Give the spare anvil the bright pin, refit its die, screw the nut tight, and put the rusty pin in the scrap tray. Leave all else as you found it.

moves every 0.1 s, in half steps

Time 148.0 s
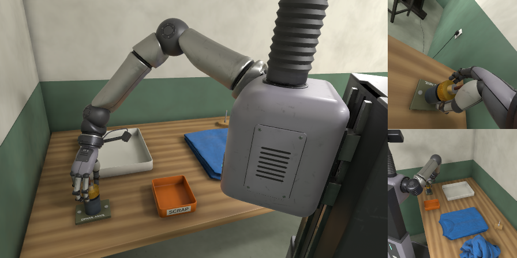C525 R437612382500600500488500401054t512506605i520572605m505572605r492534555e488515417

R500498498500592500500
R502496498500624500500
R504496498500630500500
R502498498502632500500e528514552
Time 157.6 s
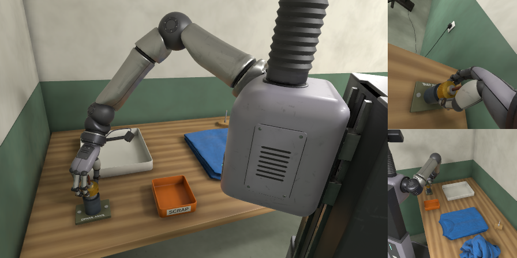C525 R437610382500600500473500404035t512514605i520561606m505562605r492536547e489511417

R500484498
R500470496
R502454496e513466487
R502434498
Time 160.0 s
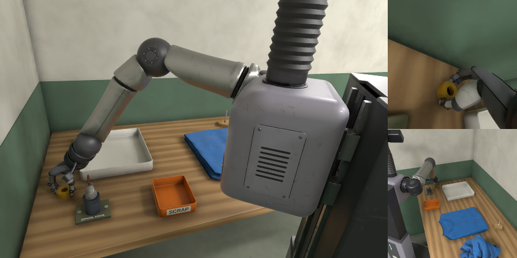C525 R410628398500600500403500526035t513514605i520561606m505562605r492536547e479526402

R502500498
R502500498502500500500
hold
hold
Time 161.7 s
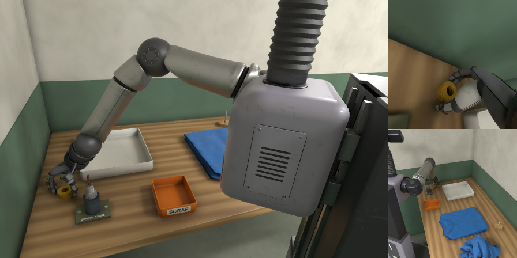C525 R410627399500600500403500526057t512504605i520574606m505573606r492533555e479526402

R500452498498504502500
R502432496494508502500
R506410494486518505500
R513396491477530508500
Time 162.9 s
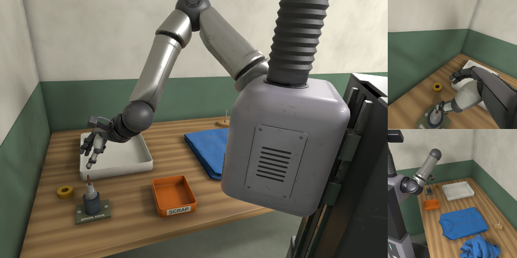C525 R438590388448581473453499588056t512505605i520574606m505573606r492533555e499500419

R592516478486536525500e474534502
R565516485493524518500e470532494
R535512490e480522497
Re490510497
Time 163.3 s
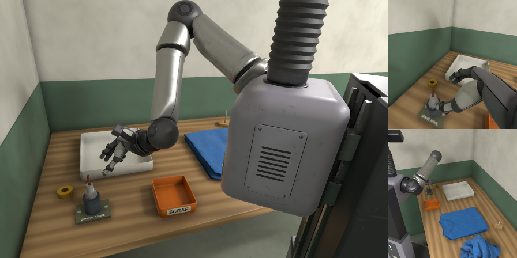C525 R448593386436574477466500594056t512505605i520574606m505573606r492533555e494505419

R504502498
R502500500500500500500
hold
hold
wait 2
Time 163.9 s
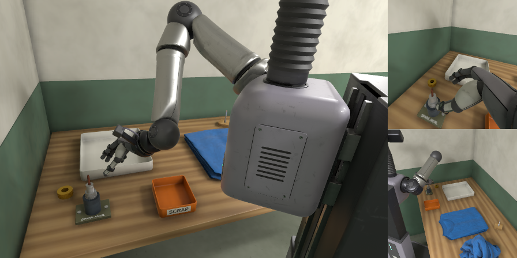C525 R449593386436574477466500594056t512505605i520574606m505573606r492533555e494505419

R500500498
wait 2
Rt500499500m500500499
Rt500496500i498504500m500490497
Rt500491500i495510500m499474485
Rt500487499i494513499m500468470
Rt500488498i495510498m500476466
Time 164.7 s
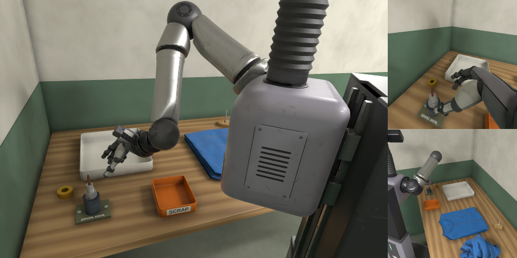C525 R448593386436574477466500594057t512496605i516584606m504548590r492533555e494505419

Rm501489476
hold
Rm500498494
Rm500499496
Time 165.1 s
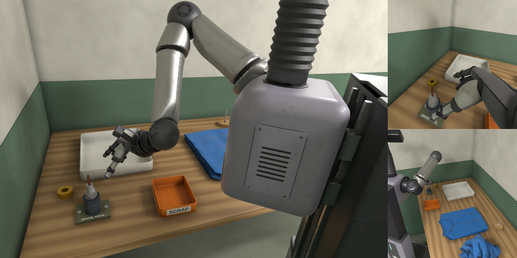C525 R448593386436574477466500594061t512489603i513589604m505537566r492533555e494505419

R500502498t500513501i499492501m500500497
R498506498t500517501i499489501
R492514495t500515501i500488501
R486520495t500512500i500487500
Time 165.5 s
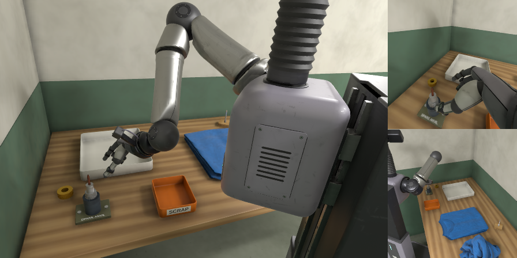C525 R448594386436574477466500594041t512504604i512578605m505537563r492533555e493506418

R482526493t500514500i500487500
R480530493i500488500
R481530491t500503500i500495500
R481530491t500501500i500495500
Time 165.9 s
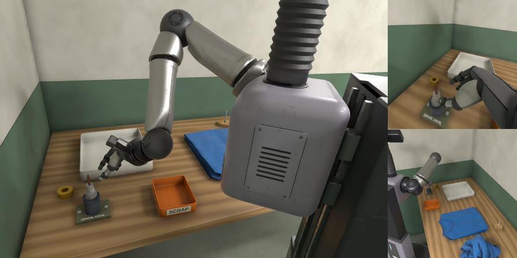C525 R444599385436574478466500594022t512516605i513564605m505537563r492533555e490511416

R481530491t500499500i500499500
R480530493t501503499i501495499m500500499
R482528493t500502500i500498500m501500500
R484524493t500504500i500496500
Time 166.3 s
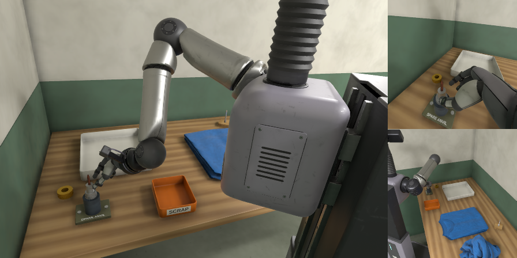C525 R441605384436574478466500594019t513518604i513561605m505537562r492533555e486515414

R486520493t500501500i499500500
R488514493t500505499i500495499
R492510495t500499500i500501500
R494506496
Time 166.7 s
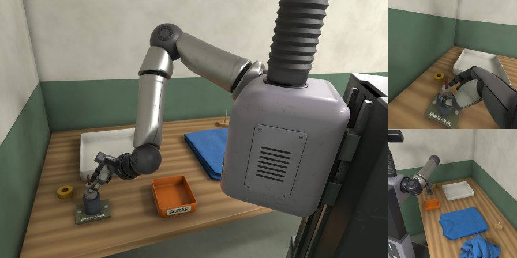C525 R439608383436574478466500594014t513521604i513558605m506536562r492533555e484518413

hold
Rm499500500
R500500498
Rt500505500i500496500
hold
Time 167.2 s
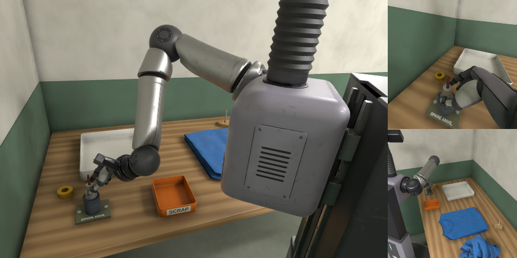C525 R438609383436574477466500594017t513519604i513560605m505536562r492533555e484519413

Ri500496500
Rt500504500i500496500
Rt500503500i500496500
Rt500503500i500496500
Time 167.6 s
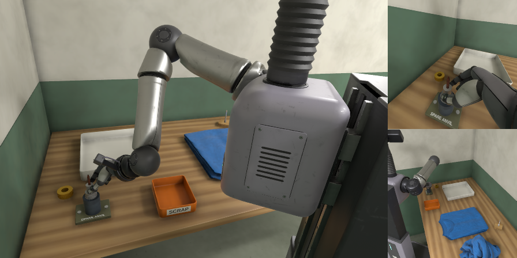C525 R438609383436574477466500594009t513525604i513555605m505536562r492533555e484519413

Rt500504500
Rt500502499i500497499
Rt501507498i501492498m500500498r500501499
Rt501512496i502487496m500500497r500500497
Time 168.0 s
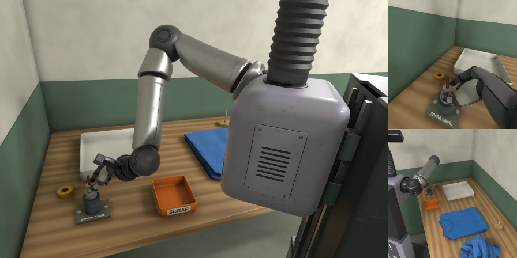C525 R438609383436574477466500594007t513526604i513554605m505536562r492534555e484519413

Rt501513496i502487496
Rt501514496i502487496m500500497r500500498
Rr500500498
Rt501509497i501491497m500500497r500500498
Rt501505499i501495499r500500498
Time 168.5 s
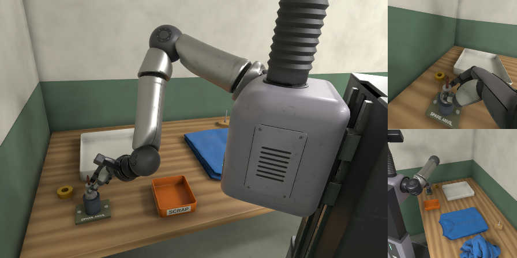C525 R438609383436574477466500594006t513526604i513552605m505537557r492534551e484519413

Rm500500497r500501498
R500494498
R500488498m500501498
R500474498
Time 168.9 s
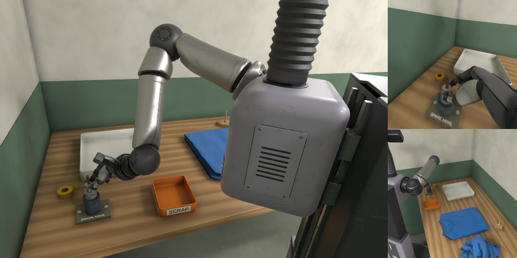C525 R438607383436574477466500594007t513526604i513553606m505537554r492535549e484518413

R502456500
R502438500
R502422500t501508498i501493498r500501499
R506420506t501509497i501491497
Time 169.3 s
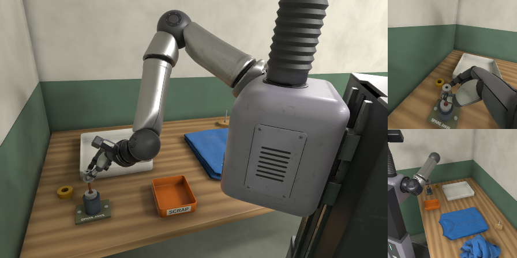C525 R438596383436574477466500594007t513526604i513553606m505538554r492535549e489510414

R512426523t501510497i501490497m500500499r500501499
R525452548500498500500t501511496i501489496r500501499
R535492571t502513496i502487496
R540536583500496500500i502487495
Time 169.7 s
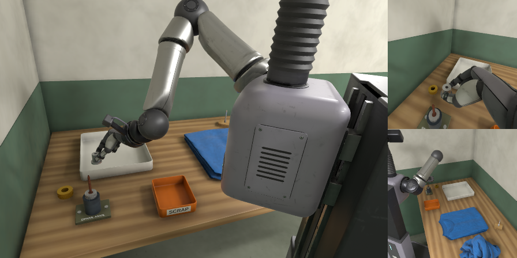C525 R443590392437574477465500594006t513527604i513552605m505538553r492536547e498503422

R540574581t501513496
R535600571
R530616558500498500500
R523618546t501511497i502490497
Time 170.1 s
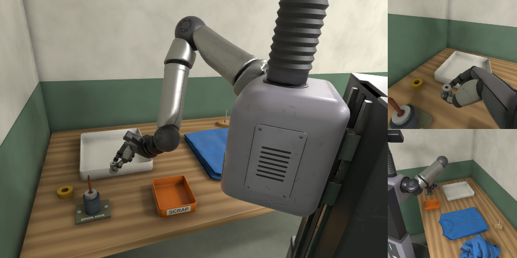C525 R449608405437574475464500593006t513526604i513552605m505538553r492536547e498513431

R518612531t501507498i501494498
R513594519t501509498i501493498
R508572507t501510497i501491497
R504548500t501511497i502489497
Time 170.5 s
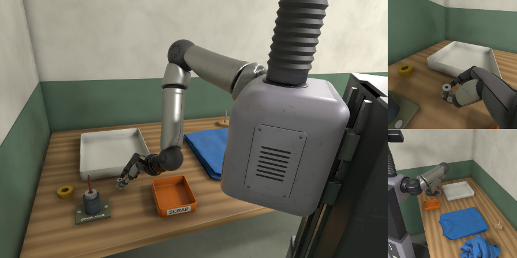C525 R451624408437574475463500593006t513526604i513553605m505538553r492536547e494528432

R500528498t501507498i501493498
R500512498t501505499i501495499
R500504498500498498500m500500501r500499501
hold
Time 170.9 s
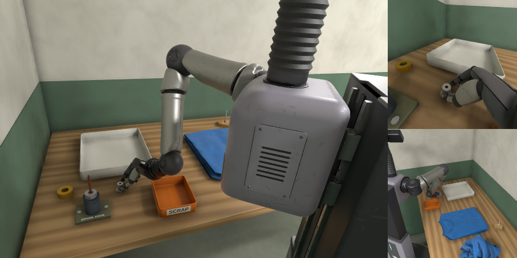C525 R451627408437574475463500593007t514526604i513553605m505538553r492536548e493532432

Rt499506498
Rt499507498i500494498
Rt500508498i501492498
Rt500504499i500496499
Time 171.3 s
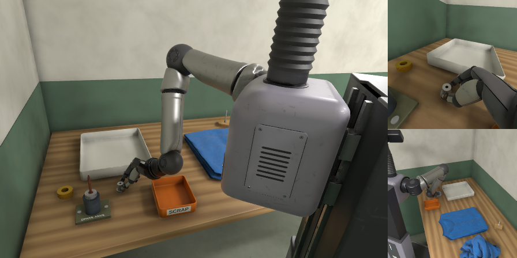C525 R451627408438574475463500593006t513526604i513553605m505538554r492535548e493532432

Rt501500500i501500500
Rt500498500i500502500
Rt500497500i500503500
Rt500496500i500504500
Rt500494500i500505500m500500502r500499502
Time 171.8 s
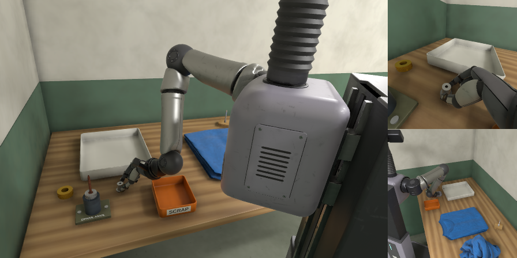C525 R451627408438574475463500593011t514523604i513556605m505538554r492535548e493532432

Ri500504500m500499504r500499504
Rt499497500m500499506r500499505
Rm500500505r500499504
Rm500500504r500500503
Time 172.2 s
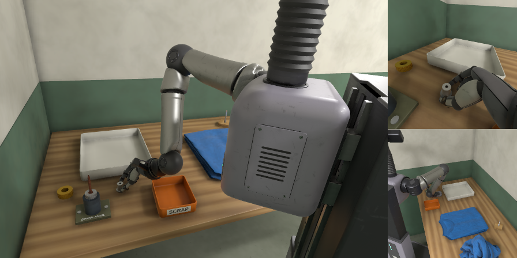C525 R451627408438574475463500593017t513519604i513560605m505537560r492534553e493532432

R502494498r500500502e506500506
R504486498
R506470498m500500501
R508454499
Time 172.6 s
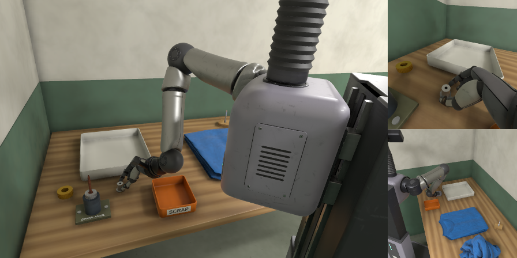C525 R451625408438574475463500593018t513518604i513560605m505536562r492534555e494530433

R509438489t500505500i500495500
R504428472500502500500
R494420449t500505500
R485416429502504500500i500497499
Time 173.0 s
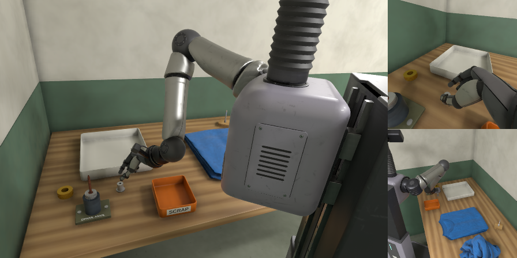C525 R452613405438574475463501593011t513523604i513556605m505536562r492534555e496520432

R480416414502504500500t500507498i500493498m500500498r500500499
R476420410500504500500t500501500i500499500m500501500r500500501
R476438420500504500500t500505499i500495499m500500499r500500499
R472464438t500498501i500502501m500500501r500500501
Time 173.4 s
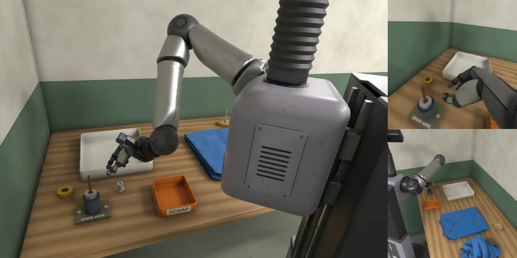C525 R448599390437574477466500594006t513527604i513552605m505537561r492534555e493512424

R475488458t500502500i500498500r500500499
R478504476t500497501i500503501r500500501
R487508489
R494506496
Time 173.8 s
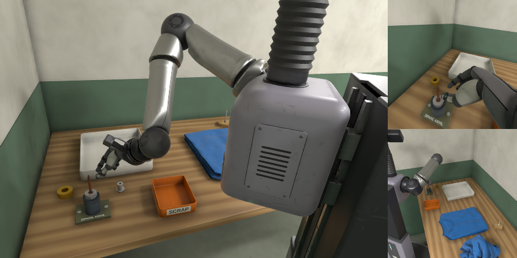C525 R444598384437574478466500594007t513526605i513553605m505537562r492534556e490512419

R498502498i499501500
hold
hold
R496504498
R492508495
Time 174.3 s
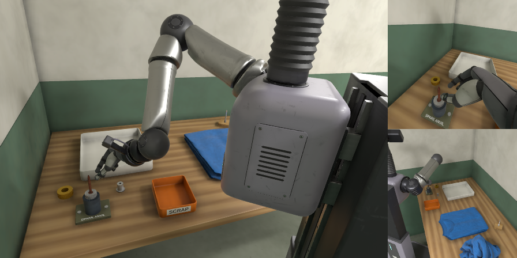C525 R443599384437574478466500594008t513525605i513554605m505537562r492534556e490513419

R486516493
R481520491
R479522490
R482518493500502502500
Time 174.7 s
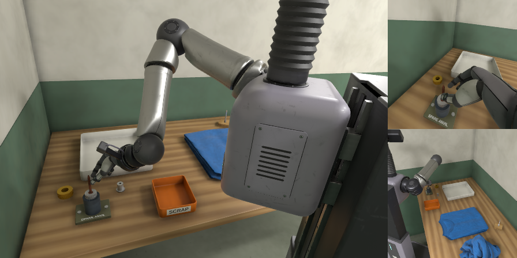C525 R440602383437574478466500594008t513525605i513554605m505537562r492534556e487516417

R488514493
R492508495
hold
hold
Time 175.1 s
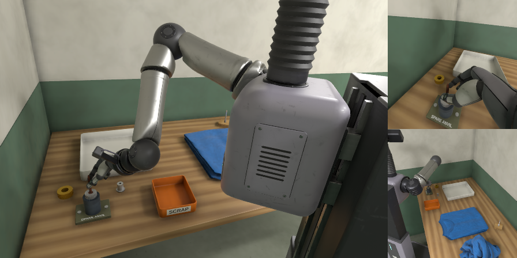C525 R438604382436574478467500594008t513525605i513554605m505537562r492534556e486518416

hold
Rt500506500i501496500
hold
Rt500506500i501496500
Rt500506499i500496500
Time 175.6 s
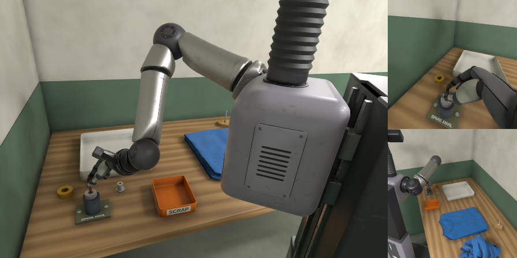C525 R438604382436574478467500594001t513530605i514550605m505537562r492534556e486518416

Rt500505499i500496500
Rt500505500i500495500
Rt500502499i500498499
Rt500506497i501494497m500500499r500500498
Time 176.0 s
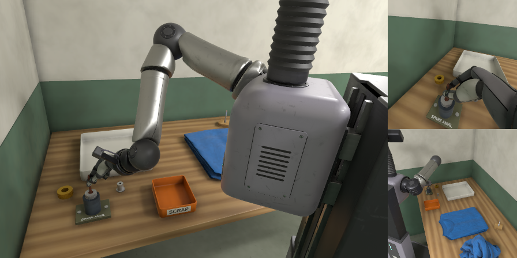C525 R438604382436574478467500594000t513533605i513548606m505537562r492534556e486518416

Rt501508496i502492496m500500497
Rt501508497r500500497
Ri501493498m500500497
Rm500500497r500500498
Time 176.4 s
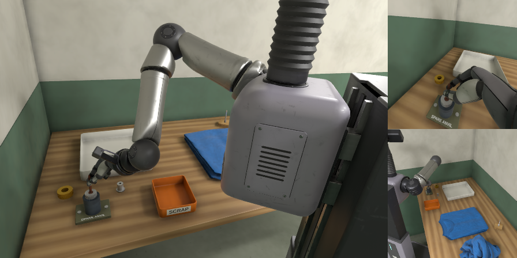C525 R438604382436574478467500594000t513533604i514547605m505537559r492534553e486518416

Rr500500498
hold
Rm500500497r500500498
hold
Rr500500498
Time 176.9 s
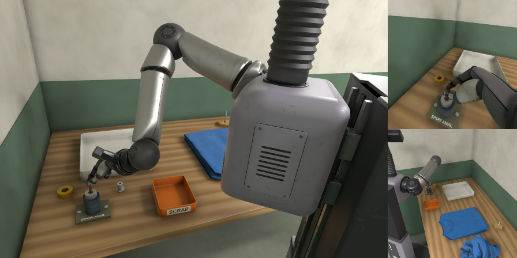C525 R438604382436574478467500594000t513533604i514547605m505537555r492534550e486518416

Rm500500498r500500498
R502498500
hold
Rm500501499r500501499
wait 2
R502498498t501504499i501496499
Rt500501500i500500501m500499500r500499500
Rt500499500i500502500
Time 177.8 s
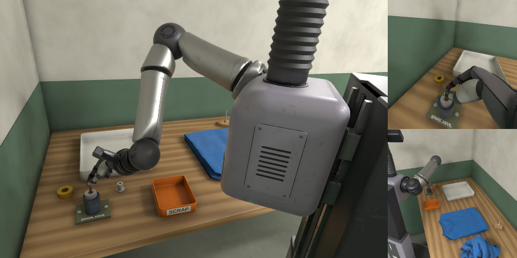C525 R438604383436574478467500594000t513533604i514548606m505538553r492535548e486518416

R500498498t500497500i499503500
Rt500496500i499504499
Rt500495500i499504500m500500502r500500502
Rt500495500m500500503r500499504
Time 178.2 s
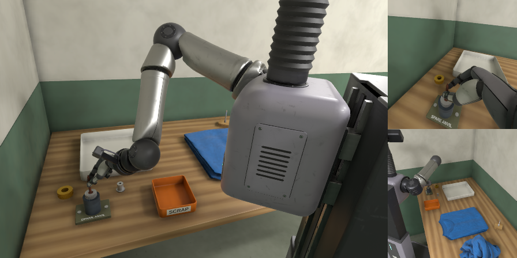C525 R438604383436574478467500594003t513529604i513552605m506537553r492534548e486518416

Ri500502500m500500507r500500506
Rr500500505
Rt500499500
Rr500500502
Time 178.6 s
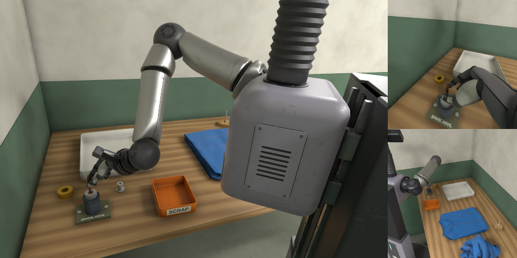C525 R438604383436574478467500594008t512525604i513554605m506537560r492534555e486518416

Rm500500502
hold
R502498500
Rt500504500i500496500m500500501
hold
R502500498t500504500i500495500
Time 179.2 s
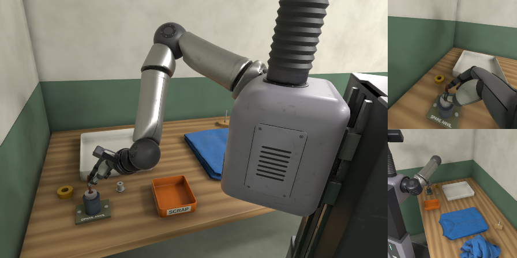C525 R438604383436574478467500594003t513528604i513551605m506537562r492534555e486518416

Rt500504500i501495500
Ri501495500
Rt500504500i501495500
Rt500504500i500498500
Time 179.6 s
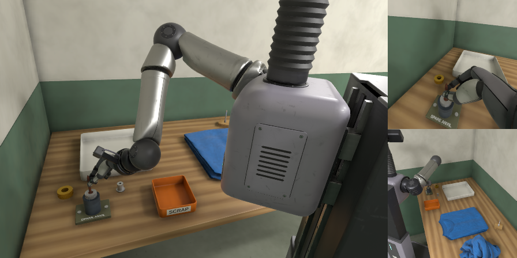C525 R439604383436574478467500594000t513531605i514547606m506537562r492534555e486518416

Rt500503499i500496498
Rt501506497i501492496m500500497r500500498
hold
Rt501508498i501492498r500500497
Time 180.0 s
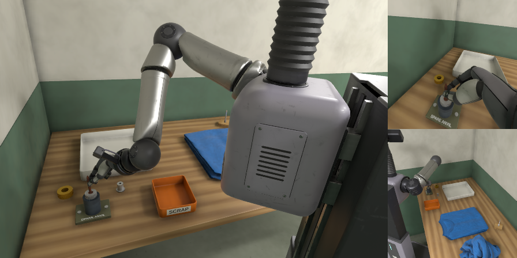C525 R439604383436574478467500594000t513532604i514545605m506537560r492534553e486518416

R500498498t500505499i500496499m500500497
Rt500504499r500500498
Ri501496499r500501498
hold
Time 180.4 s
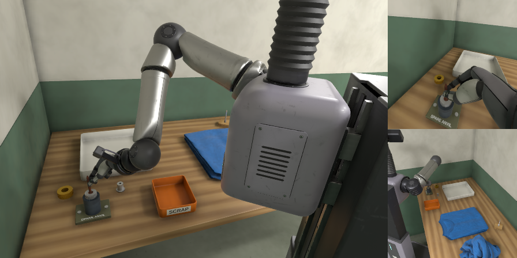C525 R438604383436574478467500594000t512532604i514546606m506537557r492534551e486518416

hold
Rt500502499i500498499
Rt500499500i499500500r500499501
Rt500498500i499502500
Rt500497500i500503500
Rt500496500i499504499
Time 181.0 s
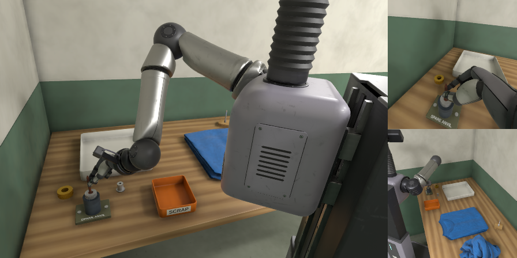C525 R438604383436574478467500594000t512530604i513547606m506537557r492534551e486518416

Rt500495500i499507499m500500501r500500501
Ri499506500m500499503r500500502
Rr500500503
Rm500499503r500500503
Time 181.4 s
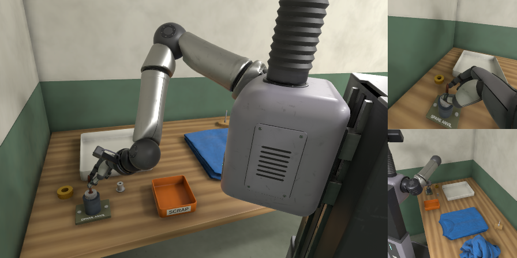C525 R438604383436574478467500594007t512525604i513554605m506536560r492534554e486518416

Rm500500502
hold
Rm499501501
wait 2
Rt501504500i501495500m500500501
hold
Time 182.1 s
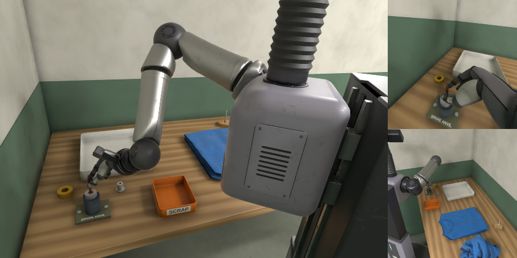C525 R438604383436574478467500594005t512527604i513552606m505536562r492534555e486518416

Ri501494500
Rt500503500i500495500
Rt500503500i500495500
Rt500503500i501494499
